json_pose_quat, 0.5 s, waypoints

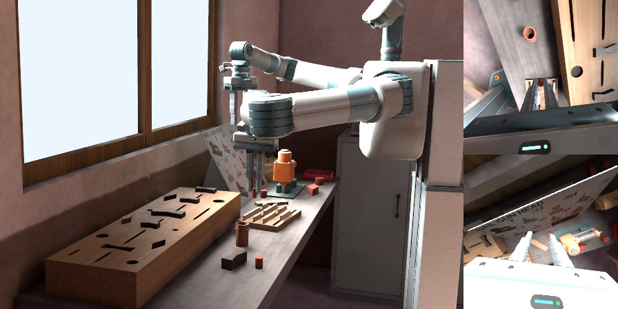R 558 -242 290, 0 0 -100, -64 -77 0, 47. L 456 194 139, 0 0 -100, 97 -24 0, 14. Base. Camera 302 1882 528, 13 -98 -17, -99 -14 2
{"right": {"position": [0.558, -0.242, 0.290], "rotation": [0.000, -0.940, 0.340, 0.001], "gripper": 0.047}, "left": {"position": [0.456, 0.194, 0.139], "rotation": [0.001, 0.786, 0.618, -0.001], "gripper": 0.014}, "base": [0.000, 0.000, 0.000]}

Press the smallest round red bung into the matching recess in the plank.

{"right": {"position": [0.559, -0.242, 0.290]}, "left": {"position": [0.565, 0.382, 0.138], "rotation": [0.001, 0.771, 0.636, 0.000], "gripper": 0.000}}
